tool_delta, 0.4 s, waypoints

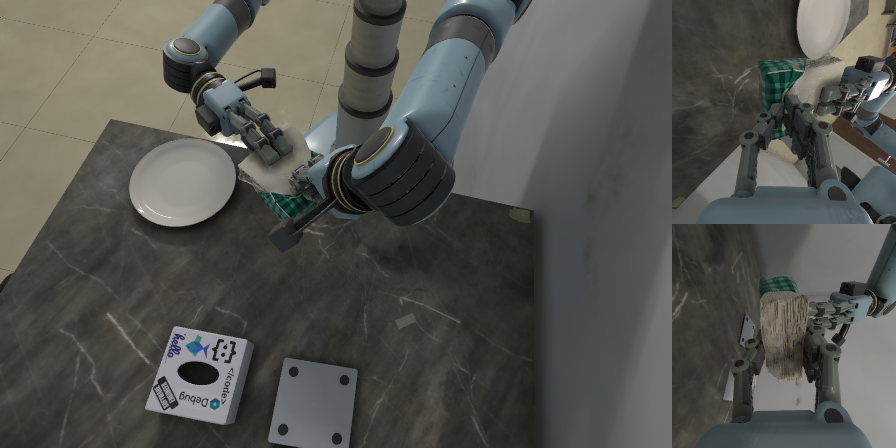R -66 474 328, 69 9 -72, 10 -99 -3, 32. L -18 452 269, -37 82 43, -55 -57 61, 3. Camera 1400, 4 90 43, 100 -5 0

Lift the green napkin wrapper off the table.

R500499490499501500492 L500498498502501500499
